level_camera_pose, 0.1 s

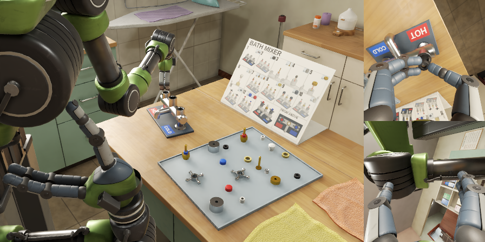R -192 303 422, -72 -69 -5, -69 72 -6, 126, tips 0 -75 146, 12 74 147, -12 74 147. L -67 692 1370, -1 100 -1, 5 1 100, 11, tips 0 15 129, 12 -13 131, -12 -13 131. Base. Camera 1666, 0 53 85, 100 0 0
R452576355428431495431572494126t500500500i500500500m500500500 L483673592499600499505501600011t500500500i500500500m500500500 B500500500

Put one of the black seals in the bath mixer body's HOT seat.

L483677593498600501505499600000t500497499i500503498m500503498
